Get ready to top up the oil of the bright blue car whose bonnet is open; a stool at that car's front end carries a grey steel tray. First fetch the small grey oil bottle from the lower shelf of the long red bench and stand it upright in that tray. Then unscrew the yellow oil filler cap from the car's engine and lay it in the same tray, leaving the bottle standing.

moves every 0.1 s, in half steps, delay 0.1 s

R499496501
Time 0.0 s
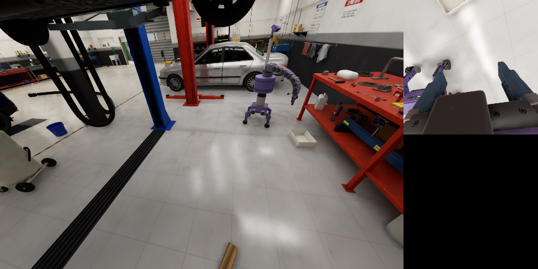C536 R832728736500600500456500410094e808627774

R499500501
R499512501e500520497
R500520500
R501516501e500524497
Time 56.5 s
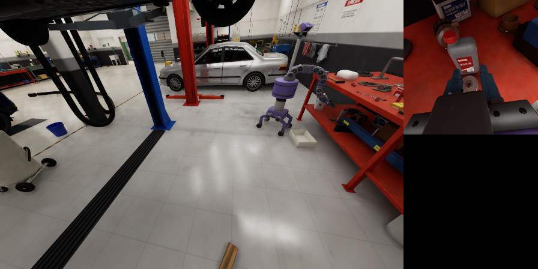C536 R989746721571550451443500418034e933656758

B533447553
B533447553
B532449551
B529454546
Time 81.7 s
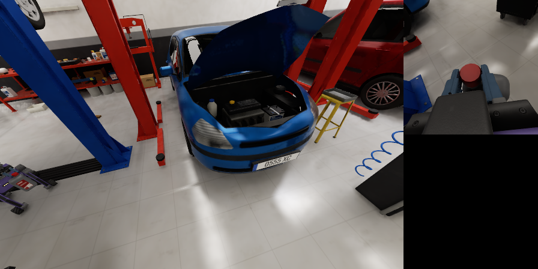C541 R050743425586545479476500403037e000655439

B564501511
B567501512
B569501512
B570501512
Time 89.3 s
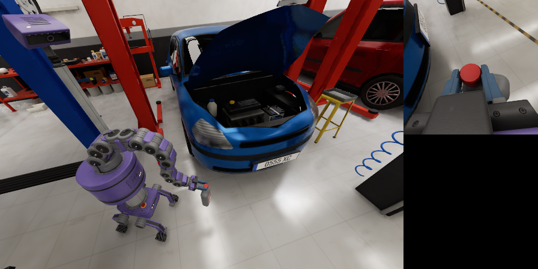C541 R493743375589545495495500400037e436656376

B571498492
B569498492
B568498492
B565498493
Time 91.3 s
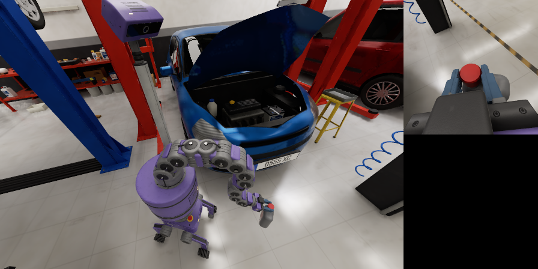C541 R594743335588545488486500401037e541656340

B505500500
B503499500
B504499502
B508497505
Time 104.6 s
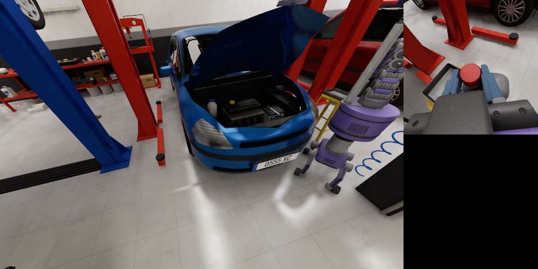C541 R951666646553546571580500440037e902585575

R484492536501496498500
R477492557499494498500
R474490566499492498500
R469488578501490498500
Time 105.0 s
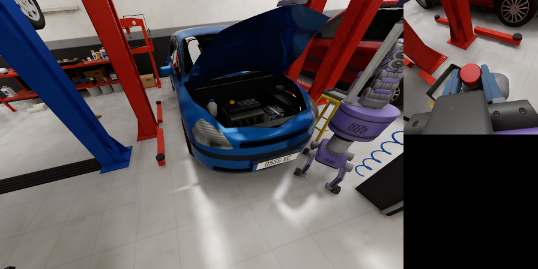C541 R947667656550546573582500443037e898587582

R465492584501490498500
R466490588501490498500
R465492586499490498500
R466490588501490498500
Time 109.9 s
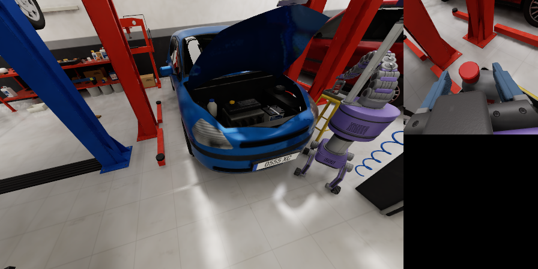C541 R933682691540546579589500455076e890607604

R491454442493502504500
R517456432484506511500
R543466433477508515500
R557476439474510516500
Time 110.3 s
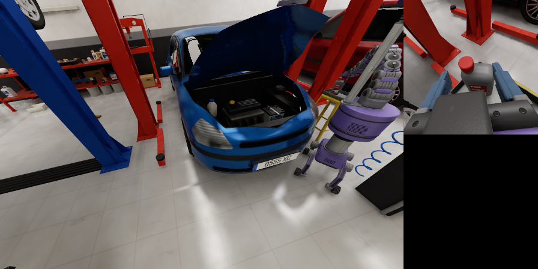C541 R933672677540553575588501452076e891590594

R562484444470510519500
R567482446470510519500
R564484448474510516500
R554484457477508513500
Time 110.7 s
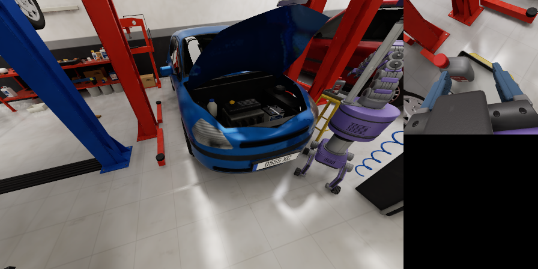C541 R944669667537570561585502447076e898584590

R543488462481508512500
R535488471484506509500
R523492479490504507500
hold
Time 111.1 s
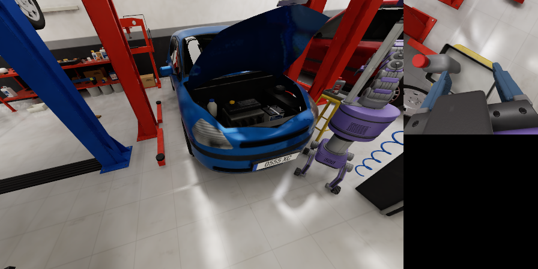C541 R954667659533581548582501442076e904581588

hold
hold
hold
hold
R499500498
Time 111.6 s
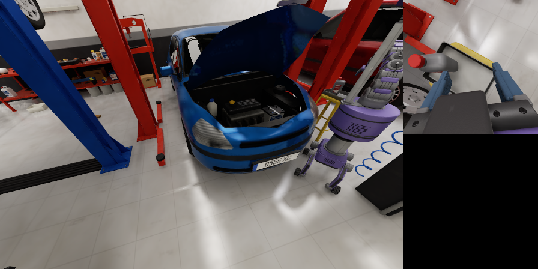C541 R955666658532582547581501441076e905581588

hold
hold
hold
B498500500
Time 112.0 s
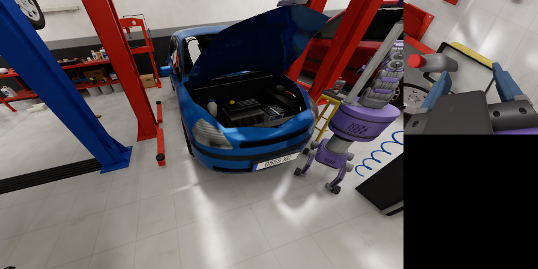C541 R955667658532582547581501441076e905581588

B493500500
R499496496 B485500500
B476501501
R499496496 B467501501
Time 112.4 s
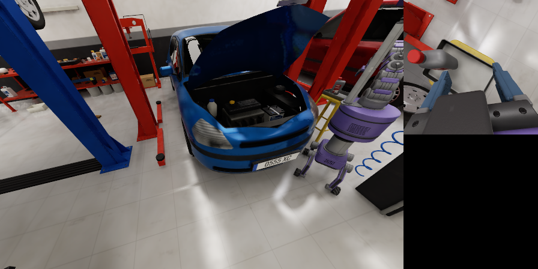C541 R951667654532582547581501441076e901581583

B459501501
B453501501
B446501501
B441501502
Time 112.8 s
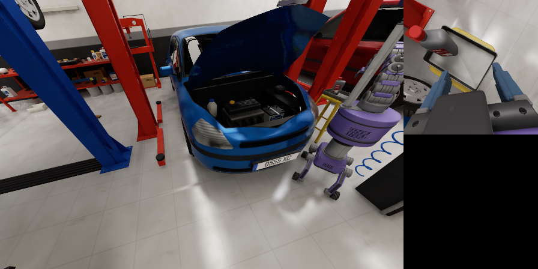C541 R939667642532582547581501442076e892581573

B437502502
B433502502
B430502502
B429501502
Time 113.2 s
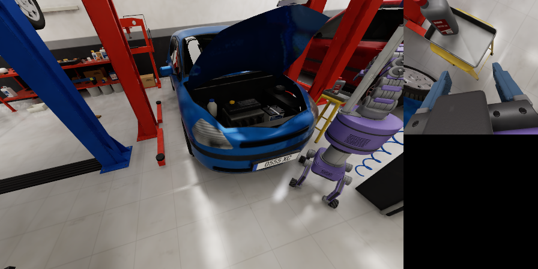C541 R920667622532582547582501442076e873581554

B430501501
B431502501
B433502502
B436501502
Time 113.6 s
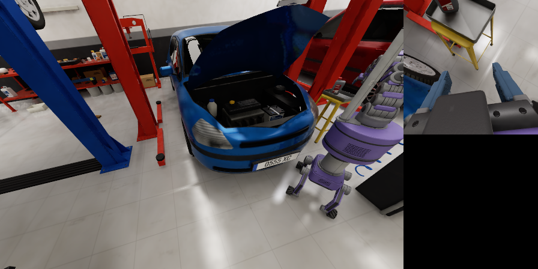C541 R896667597532582547582501443076e847581526

B440501502
B445501501
B451502501
B458501501
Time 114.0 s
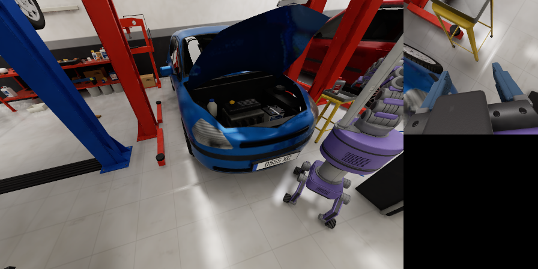C541 R879667579532582547582501443076e831581508

B466501501
B474501501
B483500501
B491500500
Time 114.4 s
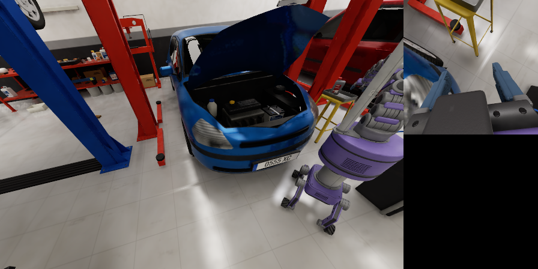C541 R871667571531582547582501443076e824581501

B496502501
B492506506
B484511513
R493494498499500498500 B474517519
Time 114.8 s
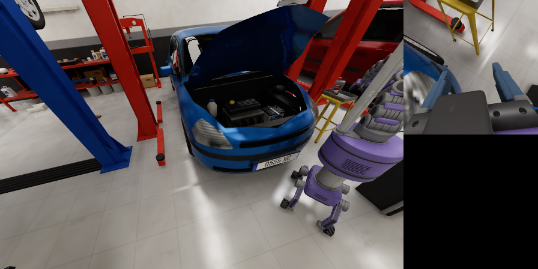C541 R867667571530582548583502444076e820581499

B466522524
B459526528
B453529533
B449531537
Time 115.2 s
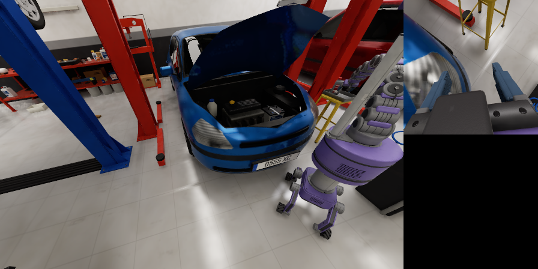C541 R836667573527582550587501451076e797581498

B445533539
R499496498 B443535540
B442536541
B443535541
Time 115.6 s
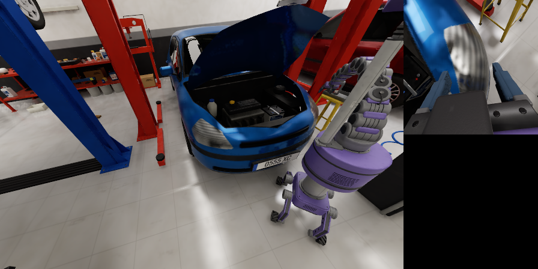C541 R789667571521582553592501461076e761581493

B444534540
B447532537
B453529533
B459526529
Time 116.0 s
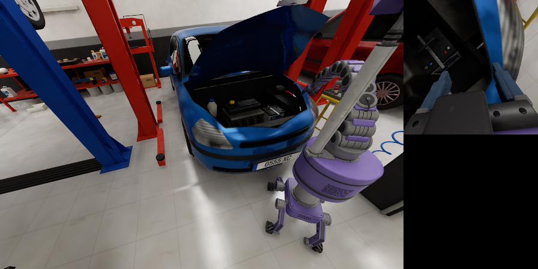C541 R743667565515582555596500472076e724581483

B466522525
B473517520
B482511514
B490506507
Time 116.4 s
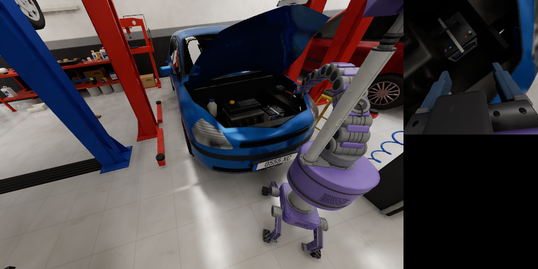C541 R717667558512582556598500479076e702581474

B497505503
B500511506
B499522513
B498535520
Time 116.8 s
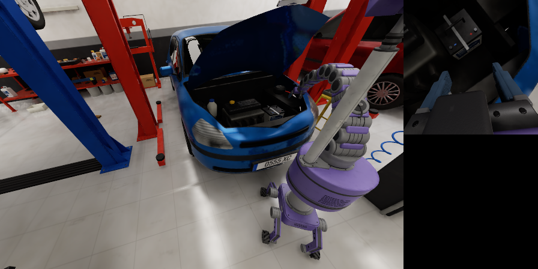C541 R711667558510582556598502481076e696581473

B497546526
B495554531
B494559536
B494563539
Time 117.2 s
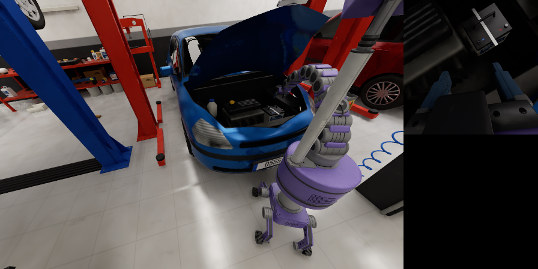C541 R667667566505582557600501491076e658581480

B494564539
B494564539
B494561537
B495556534
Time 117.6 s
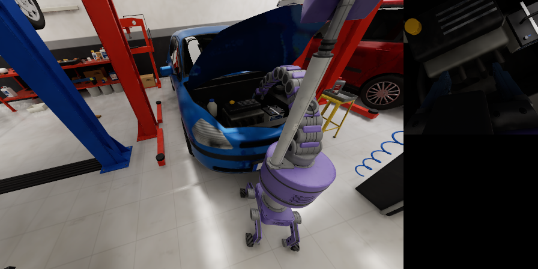C541 R621667568499582557600501501076e628581482

B495549530
B496540525
B498529518
B499518511
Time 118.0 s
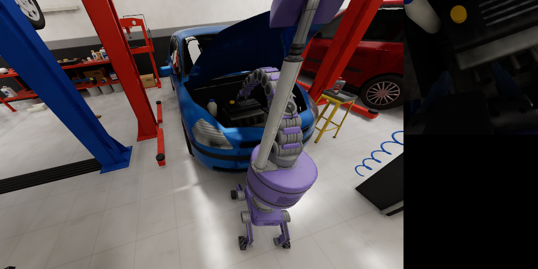C541 R584667567494582556600500509076e597581481

B501508505
B509505502
B523510502
B537517503
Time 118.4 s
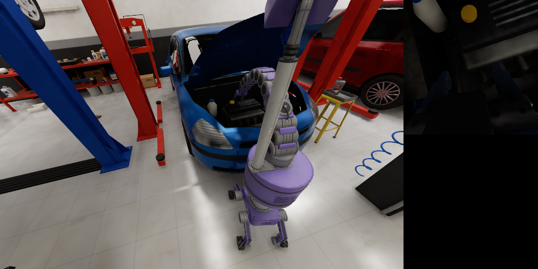C541 R579666569493582557599501511076e590581482

B545522504
B548524504
B546522504
B538517503
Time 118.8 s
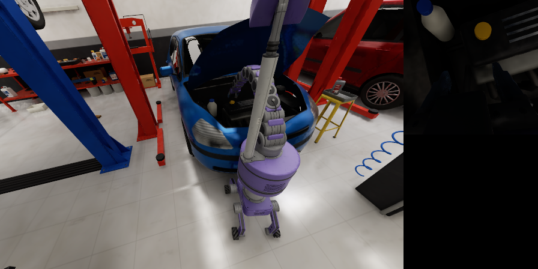C541 R564667590492582556599501512076e575581505

B525510502
hold
hold
hold
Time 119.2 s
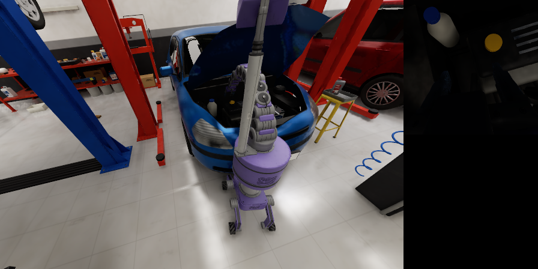C541 R560667597492582556599500513076e572581511

hold
hold
hold
hold
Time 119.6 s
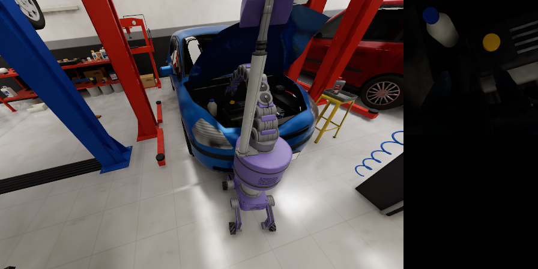C541 R561667596492582556599501513076e573581511

hold
hold
R502498499
R507506508502506499500
R515516521506514498500
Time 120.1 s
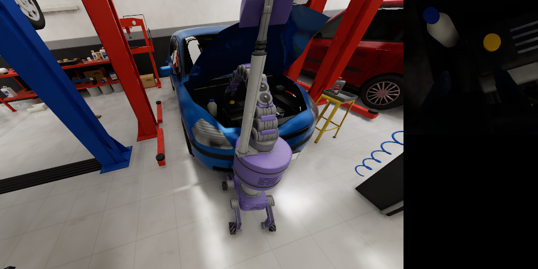C541 R561667596492582556599501513076e572581511

R520526532508520498500
R524532537510524499500
R525536543510528499500
R526542546512530498500
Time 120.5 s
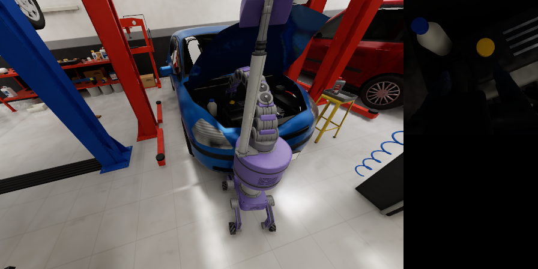C541 R565673603502580560600499499076e569589515

R527544548512530498500
R527544548514532498500
R528540550514532498500
R528542546514530498500e500598534
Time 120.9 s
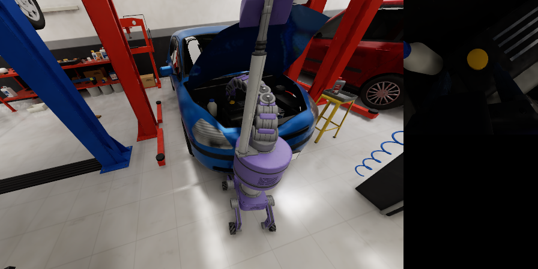C541 R570683613517575564597498476076e569607521

R529546541512528498500
R524548537510524497500e491606532
R520548525508516498500
R514548511
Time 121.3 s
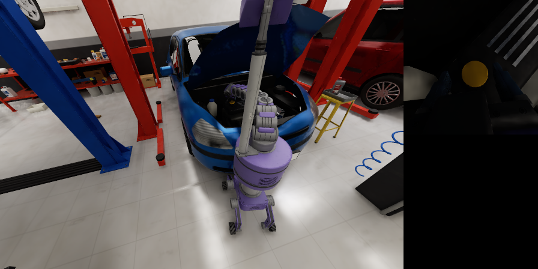C541 R575694623531570564590500457076e568628528

R509538503
R505524503502500499460
R502514499502500499460
R502502499500500500460
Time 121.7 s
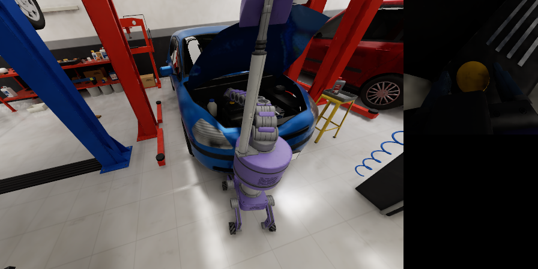C541 R576704625534568565589500454071e568640529

R503494497500500500460
R498494501502498499460
R498494501502498499490
R498494501502498499490
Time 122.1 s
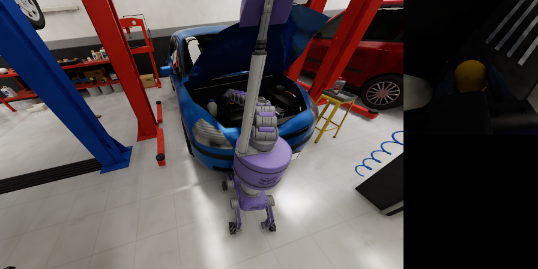C541 R577704625534569564588500453057e568640529

R496494501502490499490
R496494501500480500500
R494494502500464500500
R494494502500452500500
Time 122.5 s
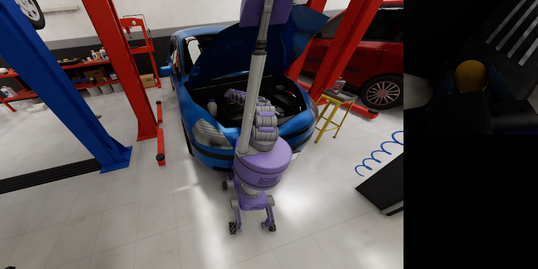C541 R577704625532569565590500456057e569639529

R492496500500446500500
R492496500500442500500
R494496500500446500500e576498496
R496496501500454500500
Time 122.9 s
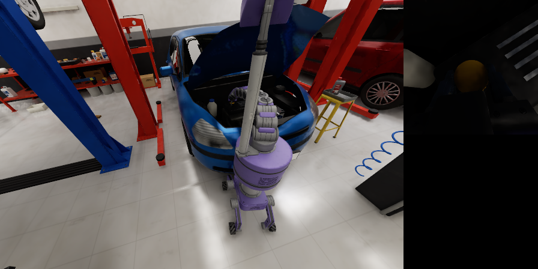C541 R576704625505569573600500493057e583629528

R498498501500458500500e590562486
R494498500500458500500e581578486
R492496500502460499500
R492496500502460499500e543588498
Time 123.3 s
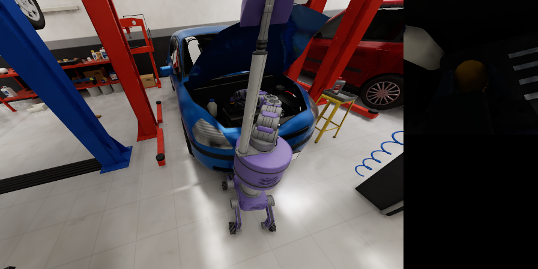C541 R575704625482569570597500525057e600643524

R492496500500460500500e522582510
R490496501502464501500e512562519
R492496500502472501512e506540519
R492496500502484501500e499522517
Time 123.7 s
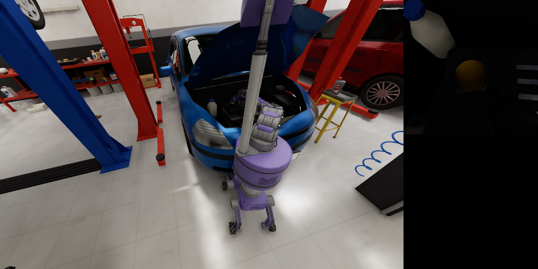C541 R575704625464569563587500550057e605653526

hold
hold
hold
R501496498500508500500
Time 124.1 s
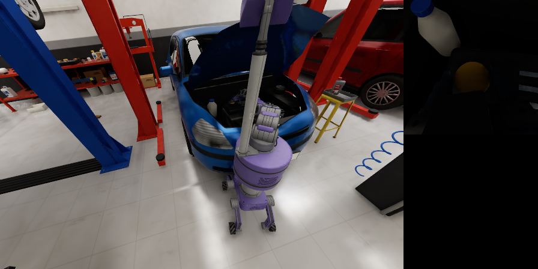C541 R574704625460568562584500554069e605654527

R501496498500516500500
R501496496500528500500e487456491
R505496496499536498500
R503496497499540498500
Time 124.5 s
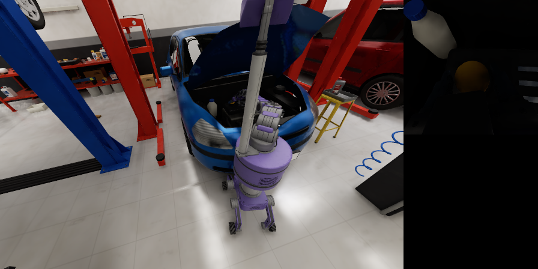C541 R575704625468568566590500543069e604647526

R504494499502544499500e435438507
R502492499502542499500e431458508
R502492501500538500500e425462516
R499494498500534500500e422464519
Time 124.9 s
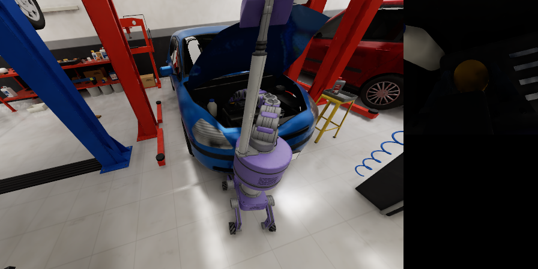C541 R575704625489568573599500514069e592633526

R498494499500536500500e424484512
R499494498498544499500
R506498498499548498500
R506496498501546498500
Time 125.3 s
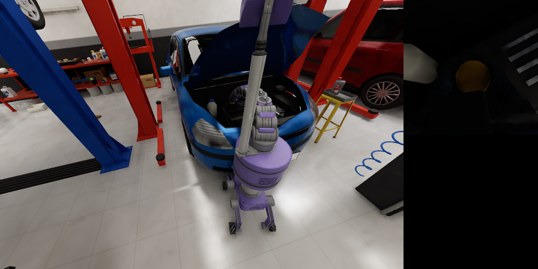C541 R576704625512569572598501483069e573629529

R506494498501542498500
R506494498499534498500
R504496499499524498460
R505500494499512498460
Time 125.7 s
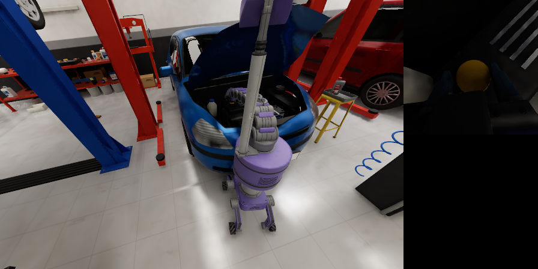C541 R576703625530568567591501459069e566633530

R501496498502504499460
R498496499502500499460
R498496499500500500490
R498496499500500500490
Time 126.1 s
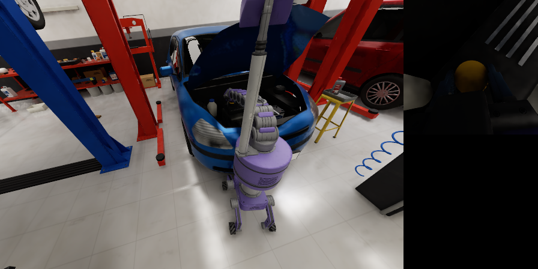C541 R577704625534568565589500454056e565636530

R496496499502496499490
R496496499502488499500
R496496499500476500500
R494494500500466500500
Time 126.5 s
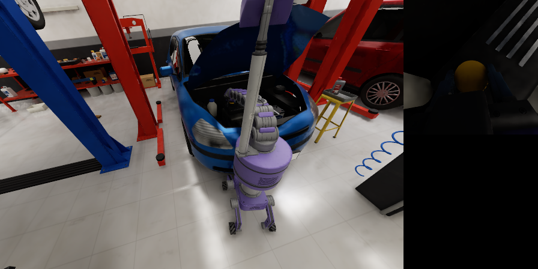C541 R577704625532568566590500457056e566634530

R494496500500460500500
R491496498500456500500
R494496500500456500500
R496496499500460500500
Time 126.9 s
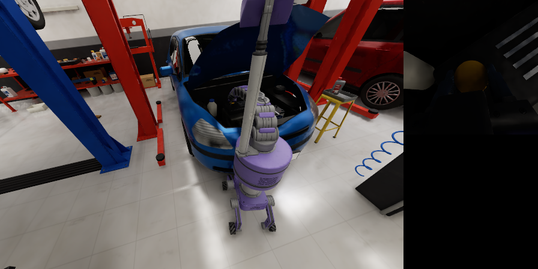C541 R576704625512568572599500484056e575628529

R498496501500464500500
R498498499500466500500e578550489
R496498499500464500500
R491498498500460500500e572586489
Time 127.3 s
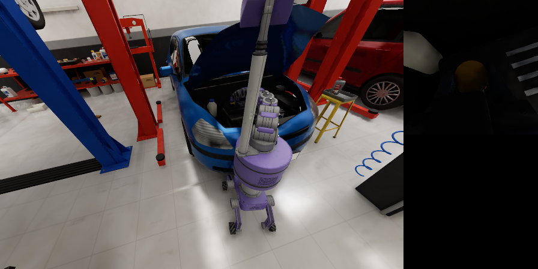C541 R576704625488569572599500516056e595636526

R492496500500460500500e551586497
R490496501501460502500e533588507
R491496498502464501500e517580514
R491496498502472501500e505562515
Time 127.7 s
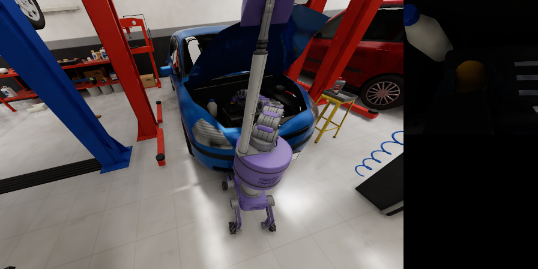C541 R575703625470569566591500541056e603647525

R494496500502482501500e500534515
R494496500
hold
hold
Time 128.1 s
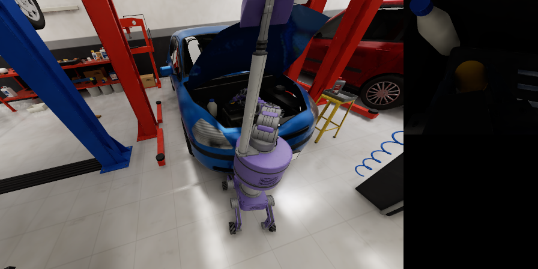C541 R575703625461569561584500554056e605653527

R499496496500500500500
hold
hold
hold
